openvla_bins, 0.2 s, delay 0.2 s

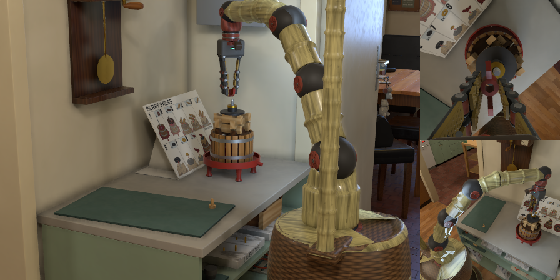R 74 -187 2400, -1 97 23, 94 -7 32, 26. Base. Camera 715, 0 -97 -24

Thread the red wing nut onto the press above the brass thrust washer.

128 128 129 128 128 128 2 128 128 128
